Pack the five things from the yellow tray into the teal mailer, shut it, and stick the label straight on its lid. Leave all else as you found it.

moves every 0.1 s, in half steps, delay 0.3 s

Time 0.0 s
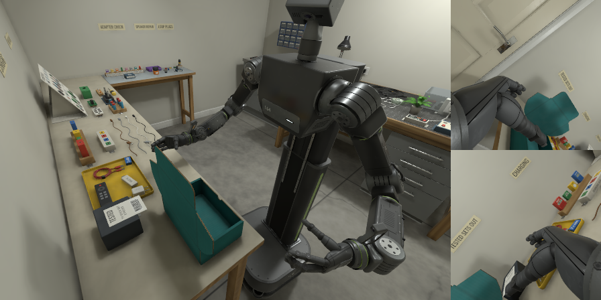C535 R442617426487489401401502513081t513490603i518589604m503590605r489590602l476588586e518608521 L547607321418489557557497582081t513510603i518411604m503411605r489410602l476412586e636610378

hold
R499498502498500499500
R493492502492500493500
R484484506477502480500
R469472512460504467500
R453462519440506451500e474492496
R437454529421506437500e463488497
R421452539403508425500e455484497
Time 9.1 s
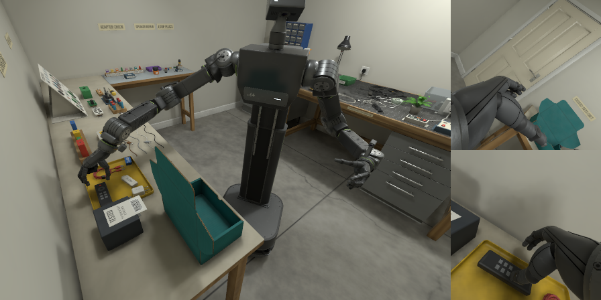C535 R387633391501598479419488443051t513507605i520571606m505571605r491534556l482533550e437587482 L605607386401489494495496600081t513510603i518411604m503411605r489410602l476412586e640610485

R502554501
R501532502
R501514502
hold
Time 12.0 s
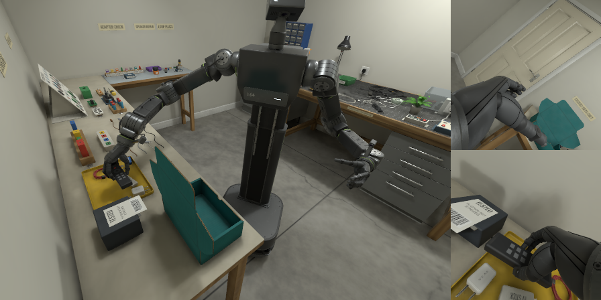C535 R408631399510598480425494434035t513515604i519563606m506563605r492534549l482534544e434586496 L605606386401489494495497600081t513510603i518411604m503411605r489410602l476412586e640610485

R635480517494480498500
R636480505494478498500
R633480488496474501500r500501499l500501499e512524481
R630480470496472501500e517532457
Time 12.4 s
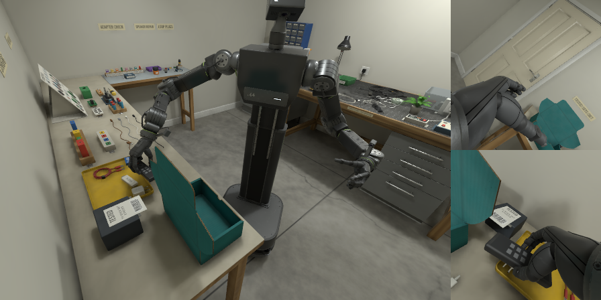C535 R429628404513597478432493427035t513515604i519563606m506563605r492534548l482534544e434585506 L605607386401489494495497600081t513510603i518411604m503411605r489410602l476412586e641610485

R622482449497468503500
R614484432499466504500
R602486416498464506500
R595488405498462506500
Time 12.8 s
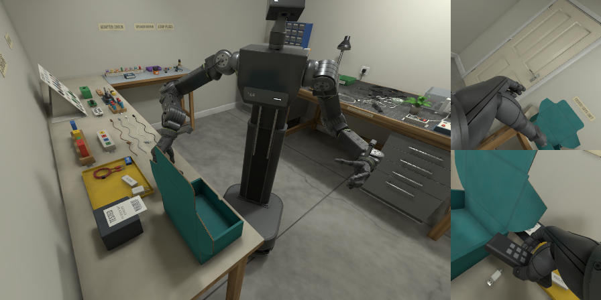C535 R451625401515596478443490418035t513515604i519563606m506563605r492535547l482535543e435588504 L605607386401489494495497600081t513510603i518411604m503411605r489410602l476412586e641610485

R587492399500462506500
R580496392500464506500
R572502392500466506500
R562506397500468506500
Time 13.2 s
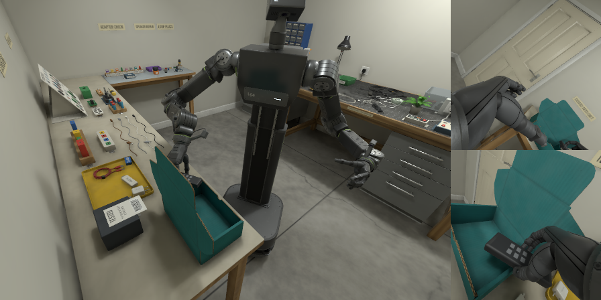C535 R468623387516597481462488408035t513515604i519563606m506563605r492535547l482535543e441595489 L605607385401489494495496600081t513510603i518411604m503411605r489410602l476412586e641610485

R546514418501474504500
R530518442499482504500
R515516469
hold
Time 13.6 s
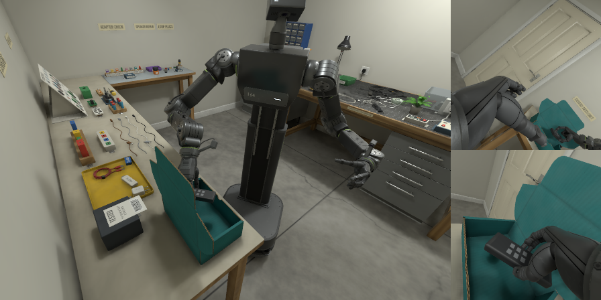C535 R480624369516598485481488403035t513515604i519563606m506563605r492535547l482535543e449596470 L605607385401489494495496600081t513510603i518411604m503411605r489410602l476412586e641610485

hold
hold
hold
hold
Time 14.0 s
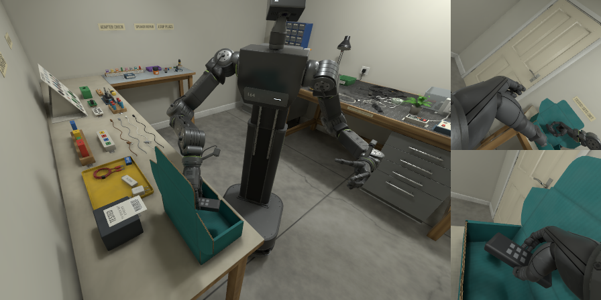C535 R483626363516598486487488402035t513515604i519563606m506563605r492535547l482535543e453596463 L605607385401489494495496600081t513510603i518411604m503411605r489410602l476412586e641610485

hold
R497498503
hold
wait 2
R499520502
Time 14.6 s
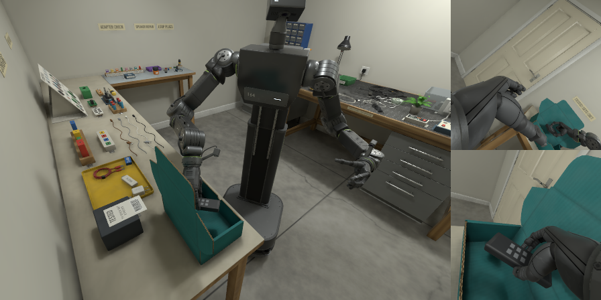C535 R482627363516598486487488402035t513515604i519563606m506563605r492535547l482535543e453596463 L605607385401489494495496600081t513510603i518411604m503411605r489410602l476412586e641610485

R499542502
R499570502
R497586503e517520507
R499590504
R499580504
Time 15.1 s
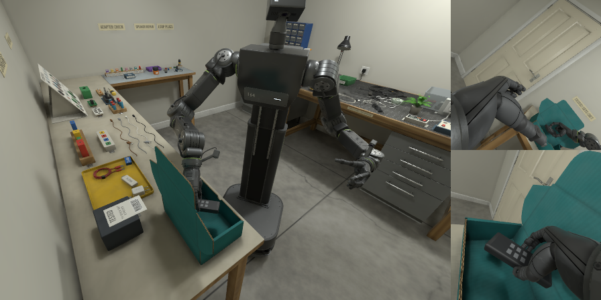C535 R482629363516598486487488402035t513515604i519563606m506563605r492535547l482535543e454597463 L605607385401489494495496600081t513510603i518411604m503411605r489410602l476412586e641610485

R501564504
R499546504
R499528502
hold
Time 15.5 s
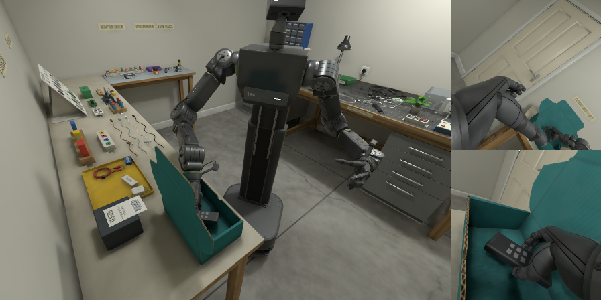C535 R482644363516598486487488402035t513515604i519563606m506563605r492535547l482535543e457600465 L605607385401489494495496600081t513510603i518411604m503411605r489410602l476412586e640610485

hold
hold
hold
Rt501509499i500495499m499495499
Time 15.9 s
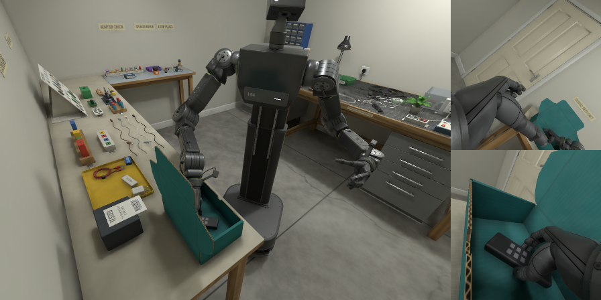C535 R482650363516598486487488402035t513515604i519563606m506563605r492535547l482535543e459602465 L605607385401489494495496600081t513510603i518411604m503411605r489410602l476412586e640610485

Rt500499500i500499500m500499500
Ri500501500m500501500
Rt500499500i500502500m500502500
Rt500499500i500503500m500503500
Rt500498500i500503500m500503500
Rt500495500i500506500m500505500r500499503l500500502
Rl500499503
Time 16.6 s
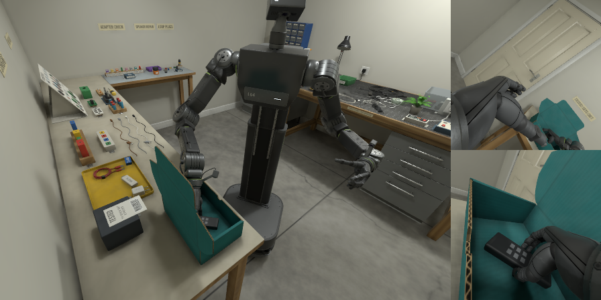C535 R482650363516598486487488402040t513513605i520565606m505565605r492535547l482535543e459602465 L605607385401489494495496600081t513510603i518411604m503411605r489410602l476412586e640610485

Ri500503500m500503500r500498504l500498505
Rr500499505
R499486502l500500502
R499462502l501500501
R496430507500498500500r500501502l501500502
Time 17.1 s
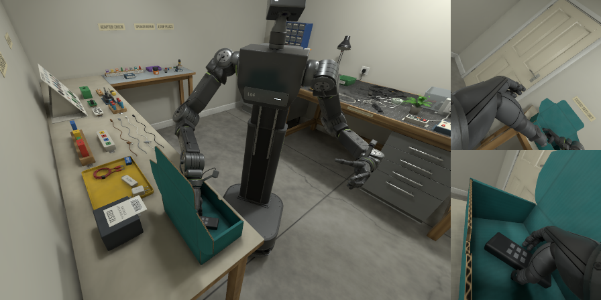C535 R482650363516598486487488402050t513508605i520571606m505570605r492534550l482534546e459602465 L605607385401489494495496600081t513510603i518411604m503411605r489410602l476412586e640610485

R491400516499496502500
R480386534499490504500
R466388559496480505500
R452406584496472507500
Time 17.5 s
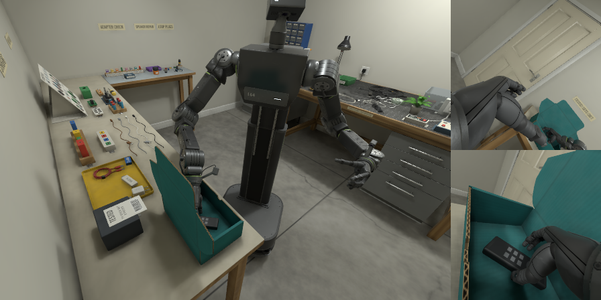C535 R482645363516598486487488402050t513508605i520571606m505570605r492533555l482533549e457601465 L605607385401489494495496600081t513510603i518411604m503411605r489410602l476412586e640610485

R440424601493466508500e410440592
R431442611493462510500
R424452613492460512500
R418460613492458512500
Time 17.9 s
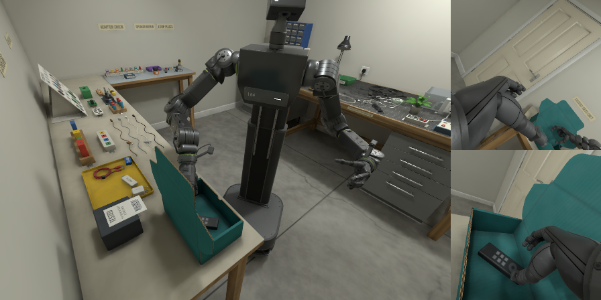C535 R477627371514598485496485401051t513508605i520571606m505570605r492534556l482533550e447595472 L605607385401489494495496600081t513510603i518411604m503411605r489410602l476412586e640610485

R411466609492460512500
R401470600492462514500
R389474584492466514500
R378480558490474514500
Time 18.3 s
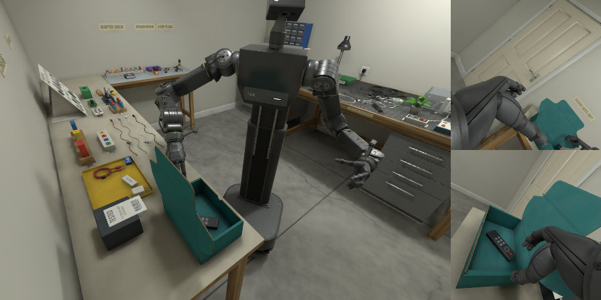C535 R465618389510598483519481404051t513508605i520571606m505570605r492534556l482533550e434583490 L605607386401489494495497600081t513510603i518411604m503411605r489410602l476412586e640610485

R369488526488482513500
R368500494488488513500
R372518466488494513500
R392544455490492514500
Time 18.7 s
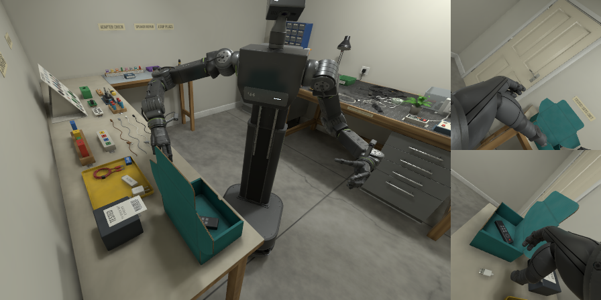C535 R448614404506598480539479410051t513508605i520571606m505570605r492534556l482533550e428570506 L605606386401489494495497600081t513510603i518411604m503411605r489410602l476412586e640610485

R421574458492488512500
R450588471495484511500
R476582482495488509500
R493560494498492506500
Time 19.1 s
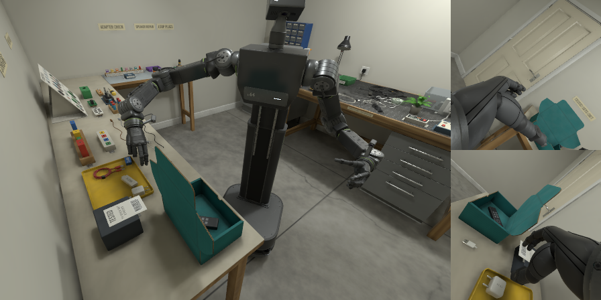C535 R426616400501596473546476414051t513508605i520571606m505570605r492534556l482533550e429574502 L605607386401489494495497600081t513510603i518411604m503411605r489410602l476412586e640610485

R500534500
hold
R501504502499500502500
hold
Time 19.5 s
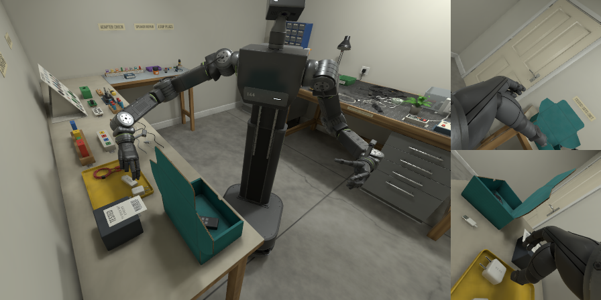C535 R419630396499596471553476419051t513508605i520571606m505570605r492534556l482533550e432582494 L605607385401489494495496600081t513510603i518411604m503411605r489410602l476412586e640610485

hold
R500522500t500502500i500498500m500499500
R498548499t500505500m500497500
R499572498500498500500t500502500m500499500
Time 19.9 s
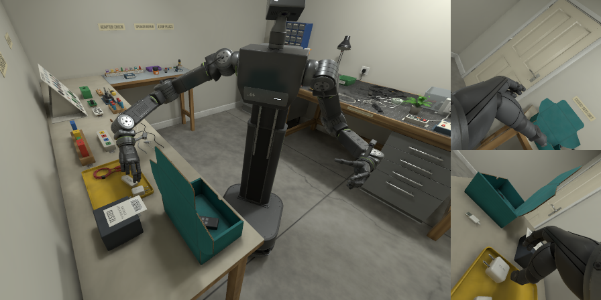C535 R420632396498596471554476419051t513508605i520571606m505570605r492534556l482533550e433583494 L605607386401489494495496600081t513510603i518411604m503411605r489410602l476412586e640610485

R499580498
R500570500
R499556502
R501534502
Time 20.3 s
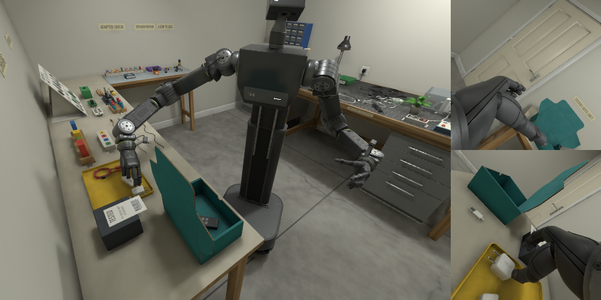C535 R419638396498596470554476419046t513511605i520569606m505569605r492534556l482533550e435586492 L605607386401489494495497600081t513510603i518411604m503411605r489410602l476412586e640610485

hold
hold
hold
Rt500502500i500497500m500497500
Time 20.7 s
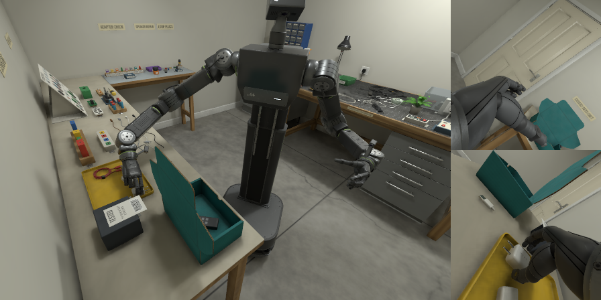C535 R419648396499596470555476420046t513510605i520569606m505569605r492534556l482533550e438591488 L605607385401489494495496600081t513510603i518411604m503411605r489410602l476412586e640610485

Rt500505500i500495500m500495500
Rm500495500
Rt500504500m500495500
Rt499504500i500495500m500495500
Rt499504500i500495500m500495500
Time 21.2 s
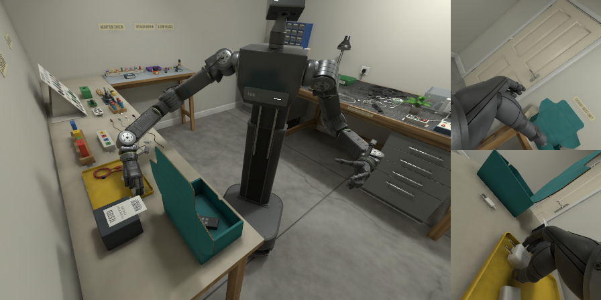C535 R419649396498595470555476420043t513512605i520568606m505567605r492534556l482533550e439591488 L605607386401489494495496600081t513510603i518411604m503411605r489410602l476412586e640610485

Rt500499500m500500499
Ri500494500
hold
Ri500493499
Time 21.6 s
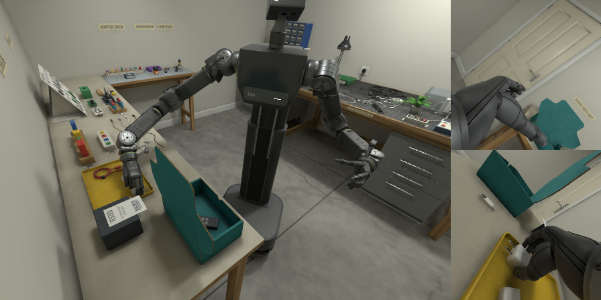C535 R419649395498595470555476420037t513515605i520567606m505562606r492534556l482533550e439591487 L605607385401489494495496600081t513510603i518411604m503411605r489410602l476412586e640610485

Ri500492499m500501501
hold
Rt500502500i500499500
Rt500510499i500498500m500496499r500500499l500500499
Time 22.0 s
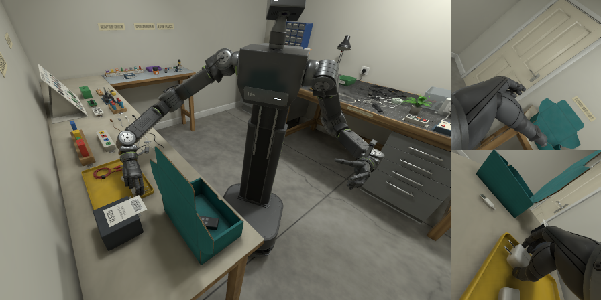C535 R419649395499595470555476420038t513514605i520565606m505563605r492534556l482533550e439591487 L605607385401489494495496600081t513510603i518411604m503411605r489410602l476412586e640610485

Rt501517497i499494499m500493498r500500497l500500498
Rt502519496i499491498m500492498
Ri499490498m500492498l500500498
Rt502518495i499488497m500490497r500500498l501500498
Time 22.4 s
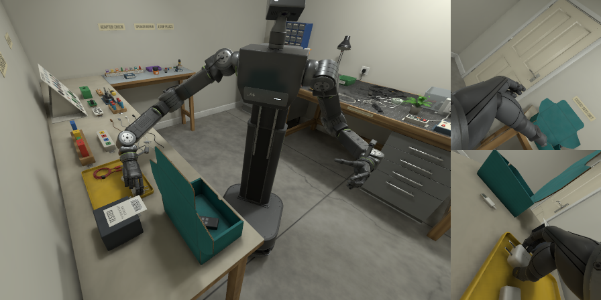C535 R419649396498596471555476420035t513515605i520561606m505563605r492534555l482533550e439591488 L605607385401489494495496600081t513510603i518411604m503411605r489410602l476412586e640610485

Rr500500498
Rt502518496r499500498l500500498
Rt502519496m499492498r499500498l500500498
hold
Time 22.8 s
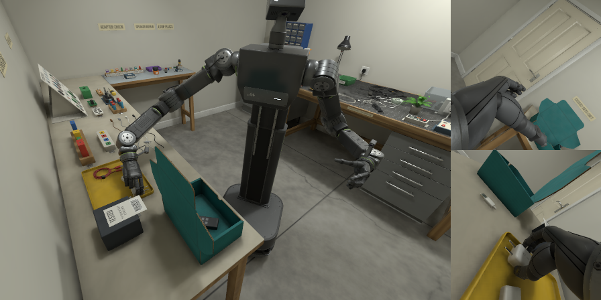C535 R419649396498596471555476420032t513517604i520561606m506562605r492534552l482533547e439591488 L605607386401489494495496600081t513510603i518411604m503411605r489410602l476412586e640610485

Ri498490498r500501498l500501498
hold
hold
R502498501r500501498l500501499
hold
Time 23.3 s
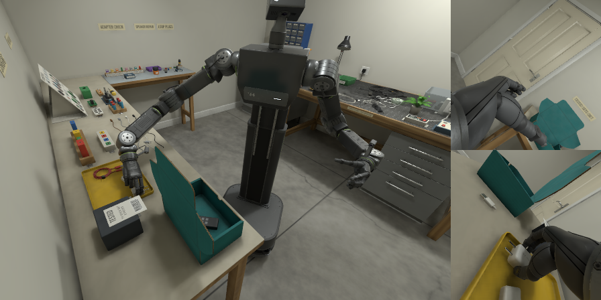C535 R419649396498596471555476420032t513516604i520560605m505561605r492534549l482534544e439591488 L605607386401489494495496600081t513510603i518411604m503411605r489410602l476412586e640610485

hold
R502476501e487484509
R504450501
R506416502502498501500
R513394504502496499500
R535390515504490499500
